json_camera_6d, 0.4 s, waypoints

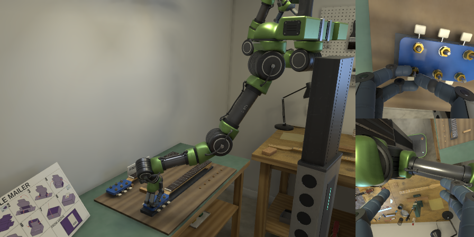R 603 -504 1538, 9 99 12, -72 -2 70, 90, tips 0 -54 146, 12 53 147, -12 53 147. L -106 414 1338, 1 96 29, 51 -26 82, 0, tips 0 8 128, 12 -13 131, -12 -1 126. Base. Camera 1672, 1 -96 -27
{"right": {"position": [0.603, -0.504, 1.538], "rotation": [-0.691, 0.149, -0.707, -0.717, -0.022, 0.697], "gripper": 0.090, "thumb": [0.000, -0.054, 0.146], "index": [0.012, 0.053, 0.147], "middle": [-0.012, 0.053, 0.147]}, "left": {"position": [-0.106, 0.414, 1.338], "rotation": [-0.859, -0.139, 0.492, 0.511, -0.259, 0.820], "gripper": 0.000, "thumb": [0.000, 0.008, 0.128], "index": [0.012, -0.013, 0.131], "middle": [-0.012, -0.001, 0.126]}, "base": [0.000, 0.000, 0.000]}

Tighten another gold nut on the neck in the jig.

{"right": {"position": [0.603, -0.504, 1.538], "rotation": [-0.691, 0.148, -0.707, -0.717, -0.022, 0.697], "gripper": 0.090, "thumb": [0.000, -0.054, 0.146], "index": [0.012, 0.053, 0.147], "middle": [-0.012, 0.053, 0.147]}, "left": {"position": [-0.107, 0.415, 1.338], "rotation": [-0.819, -0.155, 0.552, 0.574, -0.247, 0.781], "gripper": 0.000, "thumb": [0.000, -0.004, 0.120], "index": [0.012, 0.003, 0.122], "middle": [-0.012, 0.002, 0.124]}, "base": [0.000, 0.000, 0.000]}
